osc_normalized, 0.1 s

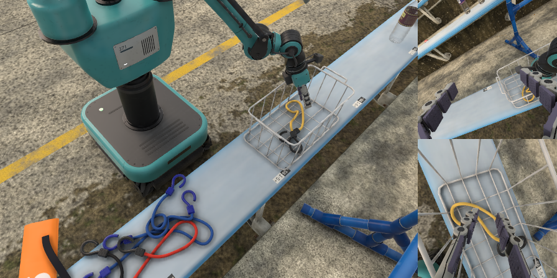R 604 361 110, 31 29 -91, 82 -56 10, 36. L 489 470 430, 87 3 -50, -13 -95 -27, 116. Camera 904 -408 877, -43 41 -81, 68 73 1

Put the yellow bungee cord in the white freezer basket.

[-0.004, -0.004, 0.054, 0.000, 0.000, 0.000, 0.37, 0.000, 0.000, 0.000, 0.000, 0.000, 0.000, -1.00]
